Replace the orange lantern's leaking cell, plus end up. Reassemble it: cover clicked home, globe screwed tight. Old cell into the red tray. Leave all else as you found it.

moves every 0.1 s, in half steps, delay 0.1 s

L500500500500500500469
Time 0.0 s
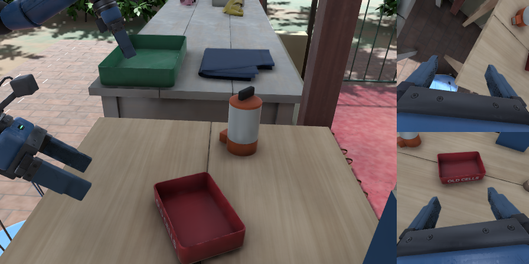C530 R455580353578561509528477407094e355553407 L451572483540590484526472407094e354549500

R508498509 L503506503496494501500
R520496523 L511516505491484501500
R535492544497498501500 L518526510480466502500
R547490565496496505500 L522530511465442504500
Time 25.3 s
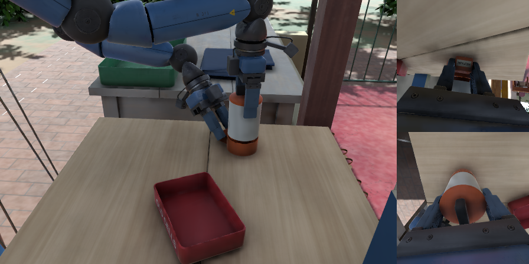C530 R527585424501600500511500401083e449528401 L518608432549570449572500569032e413548479

hold
hold
R498498498500514502500
R496506500500536502500
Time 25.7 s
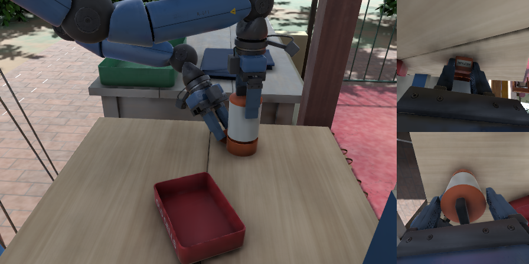C530 R527584424500600500510500400088e450527401 L518608432549571449572500569032e414548479

R498506500500564500500
R498504502500590500500
R500500502500602500500
R500500500500606500500
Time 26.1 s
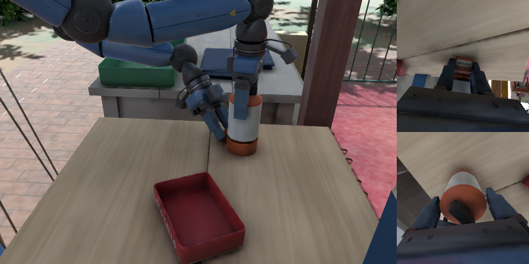C530 R526585424500600500457500410088e450528401 L518608432549571449572500569032e414548479

R500500500500608500500
R500500500500608500500
R500500500500608500500
R500500500500610500500
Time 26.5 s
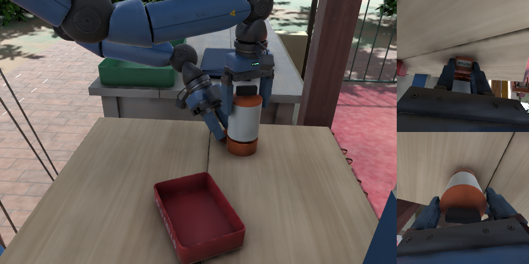C530 R527585424500600500405500470088e450528401 L518608432549571449572500569032e414548479

R498500500500608500500
R498498502500608500500
R500498502500608500500
R500498500502608500500
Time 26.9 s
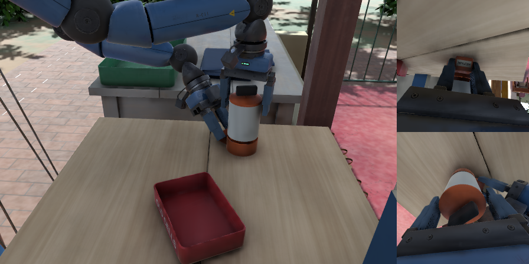C530 R526585424500600500413500550088e449528401 L518608432549571449572500569032e414548479

R500500500502608500500
R500500500500608502500
R500500500500596500500
R500500500500574500500
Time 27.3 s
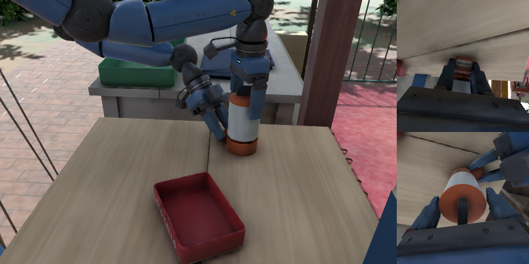C530 R527585424500600500476500597088e450527401 L518608432549571449572500569032e414548479

R500500500500546500500
R500498500
R498500500500504500500
hold
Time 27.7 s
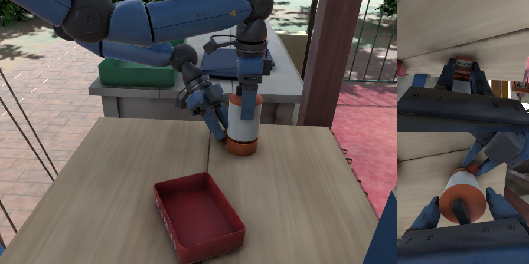C530 R527585424500600500505500600088e450527401 L518608432549571449572500569032e414548479

hold
R500498502500500500479
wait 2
R500500500
R500500500
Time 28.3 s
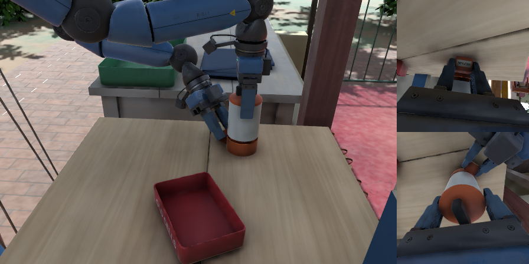C530 R526585424500600500505500600075e450527401 L518608432549570449572500569032e413548479

hold
R500500500500486500492
R500500500500462500500
R500500500500436500500
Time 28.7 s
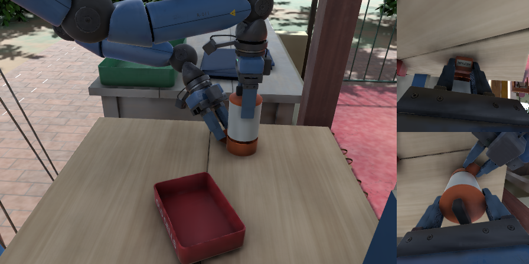C530 R527585424500600500497500600075e450527401 L518608432549571449572500569032e414548479

R500500500500412500500
R500500500500396500500
R500500500500392500500
R500500500500392500500
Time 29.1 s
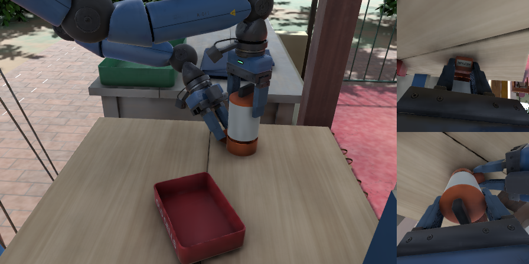C530 R527585424500600500434500575075e450527401 L518608432549571449572500569032e414548479

R500500500500392500500
R500500500500392500500
R500500500500392500500
R500500500500392500500
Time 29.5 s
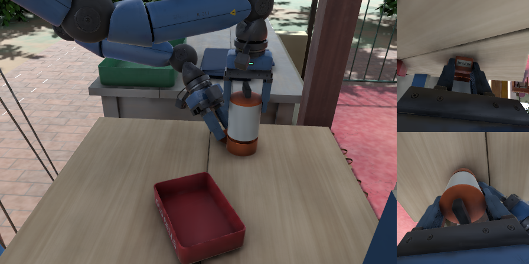C530 R527585424500600500400500503075e450527401 L518608432549570449572500569032e414548479

R500498500500392500500
R500498500500390500500
R500498500500390500500
R500498500500392498500
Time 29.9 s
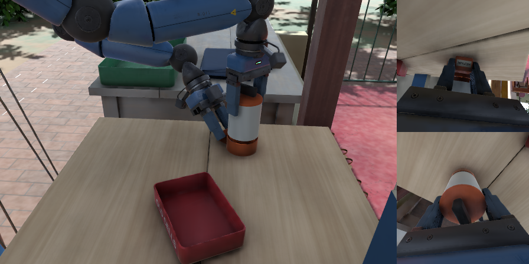C530 R527585424500600500430500429075e450527401 L518608432549571449572500569032e413548479

R500494500500394498500
R500494500500406500500
R500494500500426500500
R498498500500454500500
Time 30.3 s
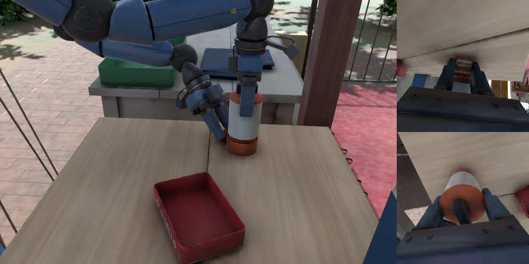C530 R527584424500600500497500400075e450527401 L518608432549571449572500569032e413548479

R500498500500480500500
hold
hold
hold
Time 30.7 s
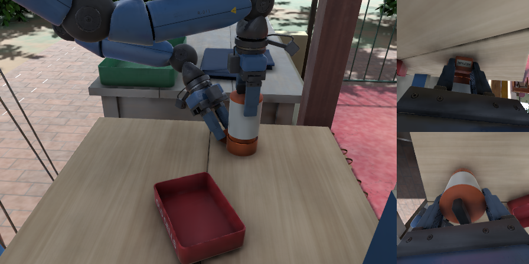C530 R527584424500600500511500401075e450527401 L518608432549571449572500569032e413548479

R498482500500502500500
R498462500500506498500
R498448500502518496500
R494440499503528492500
R488440497508530481500
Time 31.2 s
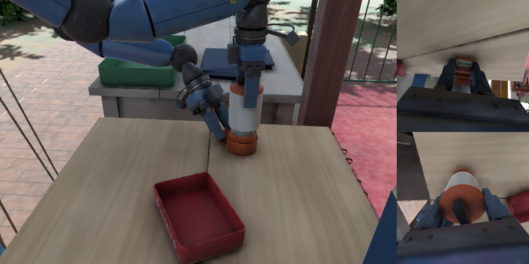C530 R526577424501600501505501400075e449528401 L518608432549570449572500569032e413548479

R483446494511530469500
R481452490513526469500
R485454486513522475500
R497468470512534485500
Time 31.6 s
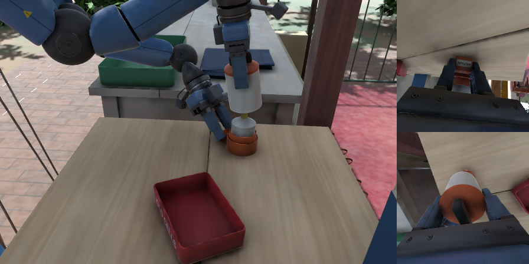C530 R523565422521598506484510402075e440538398 L518608432549570449572500569032e414548479

R509486453514556498500
R516500447519574506500
R516512449521588508500
R515516453521594510500
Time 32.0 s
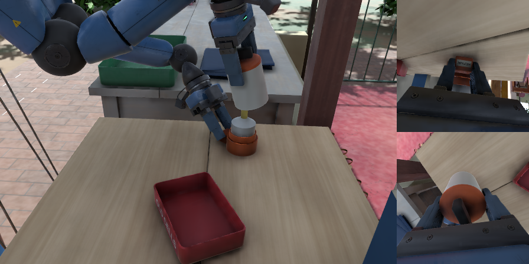C530 R524561414528596507448521418075e438540394 L518608432549571449572500569032e413548479

R514516459521596512500
R516518466520598516500
R518522468518598518500
R519522470514596520500
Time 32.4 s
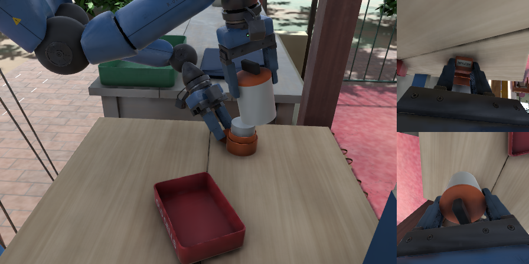C530 R528565404522597503405522478075e442538391 L518608432549570449572500569032e413548479

R517522470512598521500
R517524472508598519500
R517528472504598519500
R515532471502598514500
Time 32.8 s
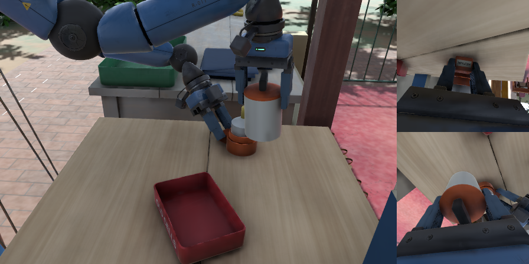C530 R532570398508600501414507550075e450530389 L518608432549571449572500569032e413548479

R513536471503600508500
R509546473502596504500
R505554474500586500500
R504552480500560498500
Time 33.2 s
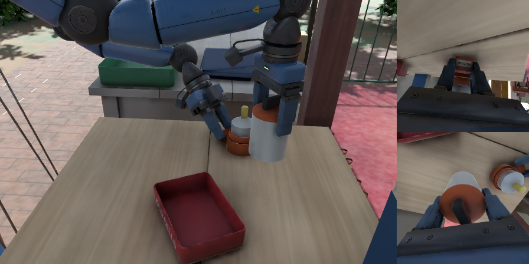C530 R535579392500600500470500595075e455524386 L518608432549571449572500569032e413548479

R501542490500532498500
R500524496500514500500
R500510500
hold
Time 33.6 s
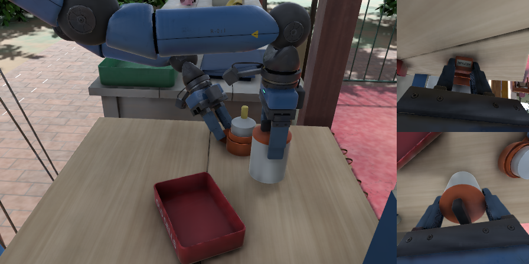C530 R535589389500600500500500600075e456523385 L518608432549571449572500569032e413548479

hold
R498510500
R498522500
R500526500
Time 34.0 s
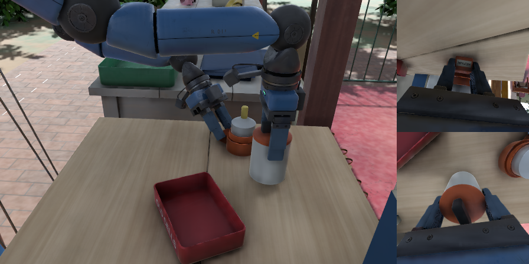C530 R535590389500600500500500600075e456523385 L518608432549571449572500569032e413548479

R500522500500500498500
R500518500
R500514500
R500506500
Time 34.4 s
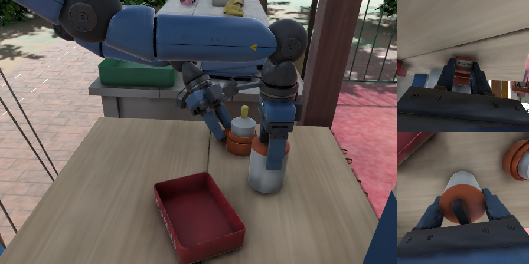C530 R535595389501600500500500600075e456523385 L518608432549571449572500569032e413548479

hold
hold
R498502500500500500515
hold
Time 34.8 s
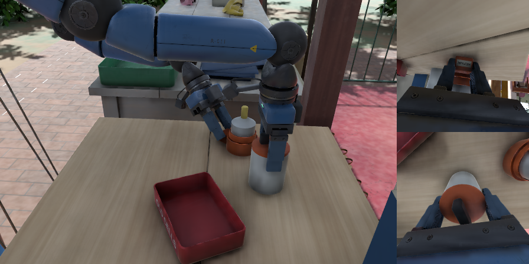C530 R535595389501600500500500600075e457522385 L518608432549571449572500569032e414548479

hold
R500502500
hold
hold
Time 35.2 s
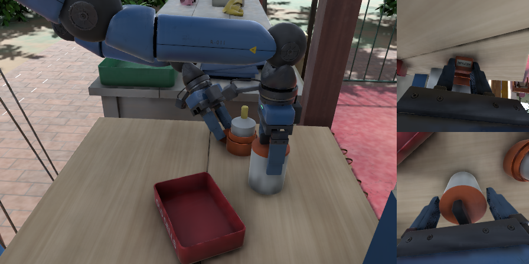C530 R535596389501600500500500600090e456522385 L518608432549571449572500569032e413548479

R500486500
R500466500
R500446500500504500500
R498426500502508500500
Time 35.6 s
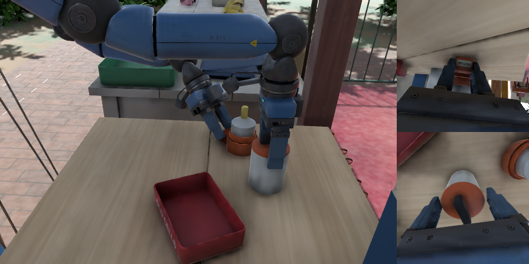C530 R535591389501600500501500600090e456523385 L518608432549571449572500569032e413548479

R493414505504530498500
R486410515509566495500
R479418524515590494500
R472436531519598494500
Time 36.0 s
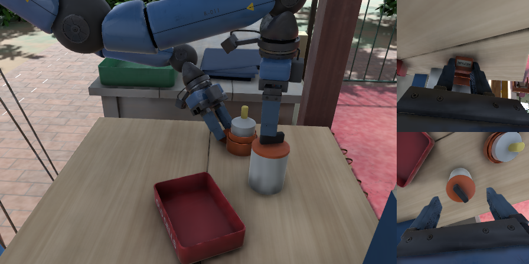C530 R533572391505600504535495594090e453527385 L518608432549571449572500569032e413548479

R471456541523602496500
R471474549524604501500
R476492556528602503500
R481506560530600505500
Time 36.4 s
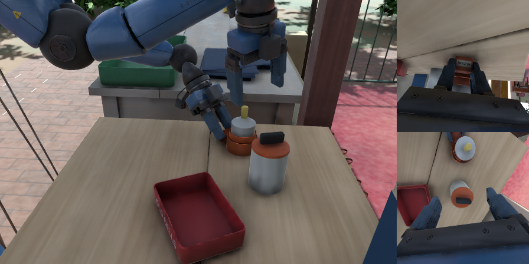C530 R527564400514598514589482541090e446535386 L518608432549571449572500569032e414548479

R487518561531600507500
R493528564533600508500
R501540564535596510500
R509554567535588512500
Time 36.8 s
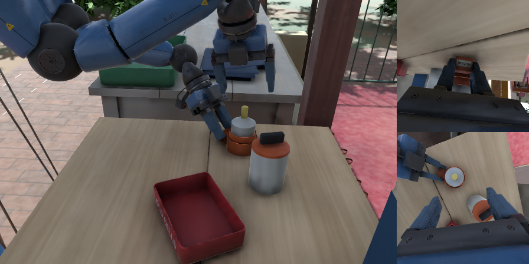C530 R525568414523594523592486464090e438541389 L518608432549571449572500569032e413548479

R512562554527564509500
R510562533515534506500
R506556515506514503500
R502546504
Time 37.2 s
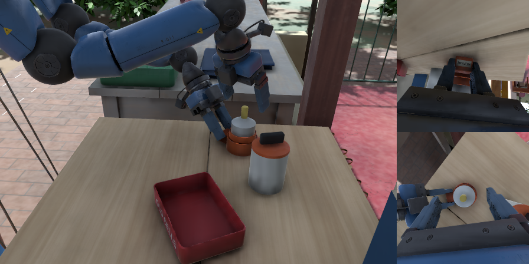C530 R527582424528592528571500430090e434544392 L518608432549571449572500569032e413548479

R500530500
R500512500
hold
hold
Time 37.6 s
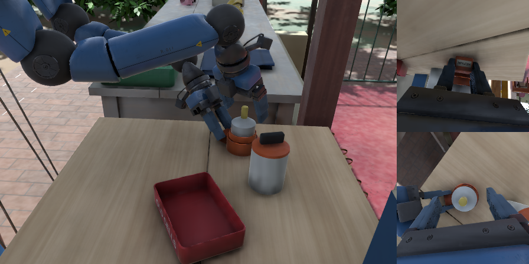C530 R527587425528592528571500429090e433544392 L518608432549570449572500569032e413548479

R500500498500500500460
R500500498500500500460
R500500500500500500460
hold
hold
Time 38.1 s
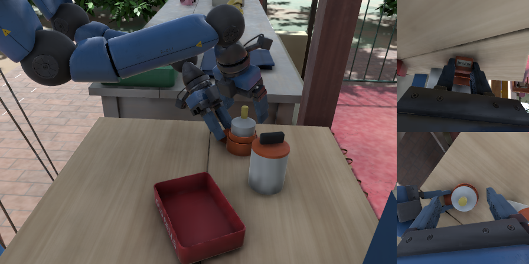C530 R527587424528592528571500429083e433544392 L518608432549571449572500569032e413548479

R498498500500500500460
R498498500500500500460
R500500500500500500460
R500500500500500500460
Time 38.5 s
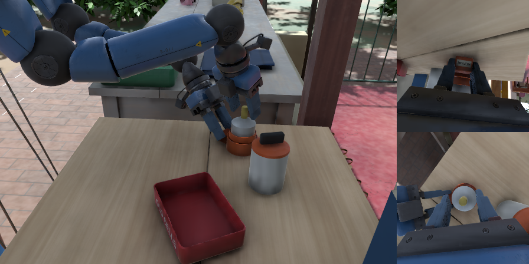C530 R527587424528592528571500429043e433544392 L518608432549571449572500569032e413548479

R500500500500500500464
hold
hold
hold
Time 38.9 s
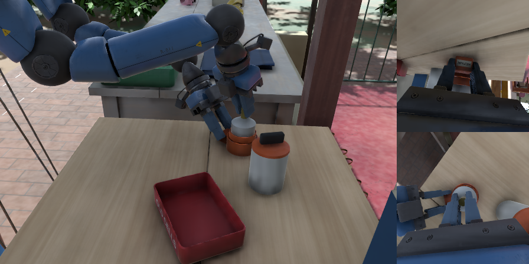C530 R527587424528592528571500429014e433544392 L518608432549571449572500569032e414548479

hold
R500490500
R500470500
R496452498
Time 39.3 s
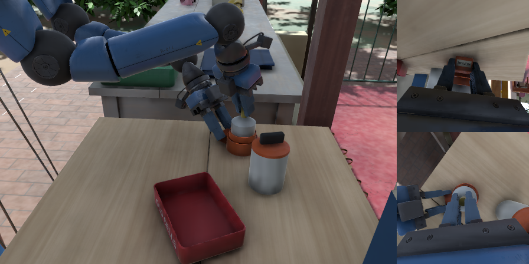C530 R527586424528592528571500429014e433544392 L518608432549571449572500569032e413548479

R490440495
R473448485
R443468470
R420498457
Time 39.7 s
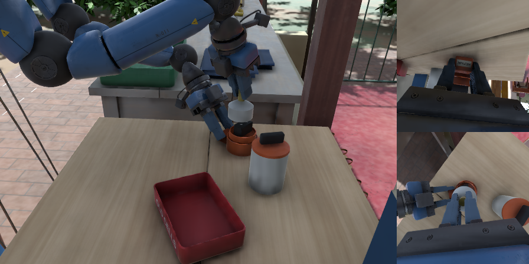C530 R523574422528592528570500429014e433545392 L518608432549571449572500569032e413548479

R413524452500498500500
R420548455
R434568463
R454570475
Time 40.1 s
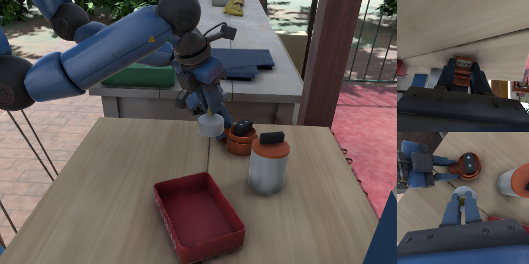C530 R505581412528592528571500430014e416554386 L518608432549571449572500569032e414548479

R475556487
R490536495
R498516500
R500502500
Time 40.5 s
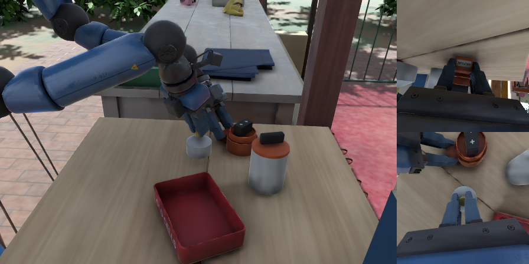C530 R500592410528592528571500430014e407557384 L518608432549571449572500569032e413548479

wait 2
R500500500
R500502500 L500500500500500500540
R500510500500498500500 L500500500500500500540
R500520500 L500500500502500500540
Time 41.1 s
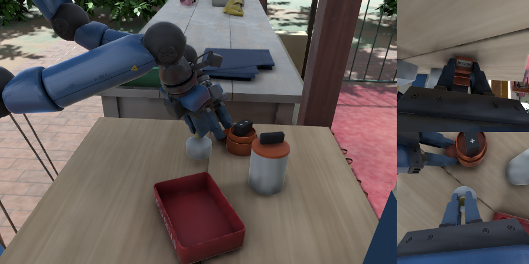C530 R500592410528592528571500430014e407557384 L518608432549571449572500569032e414548479

R500524500 L500500500502500500540
R500522500 L500500500500500500540
R500518500 L500498500500500500538
R500514500
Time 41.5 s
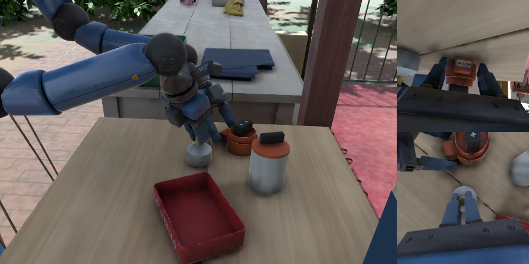C530 R501597410528592529572500430014e406557384 L518608432549571449572500569067e414548478

hold
R498504500
hold
hold
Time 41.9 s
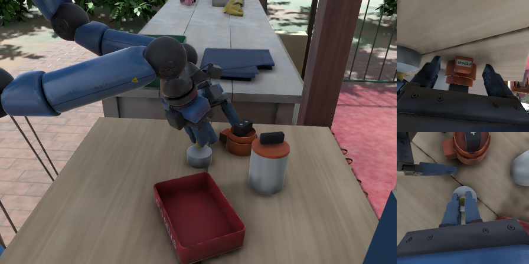C530 R501598410528592529572500430014e406557384 L518608432549571449572500569084e414548478

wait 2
R498504500500500502523
L500500500
R500502500500500500500
hold
